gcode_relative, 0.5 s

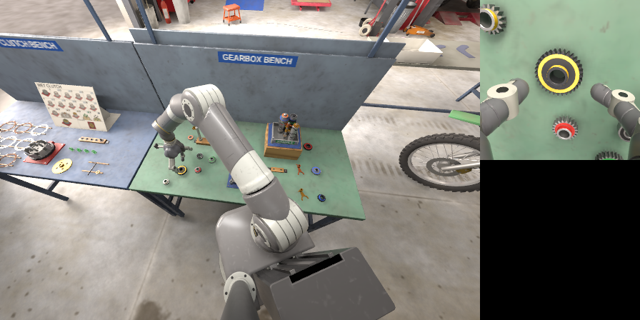R 594 317 64, -14 8 -99, 88 -45 -16, 68, tips 0 -46 176, 30 123 158, 0 45 178, -30 124 157. Base. Head -19 58. Camera 5 134 891, 51 -17 -84, -33 -95 0

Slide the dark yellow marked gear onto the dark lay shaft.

G91 G1 X-1.5 Y-0.5 Z-35.6 A-0.3 B-0.3 C-1.3 S50.3
M100 (thumb) 0.0 5.9 0.1
M100 (middle) 0.0 -7.6 0.1
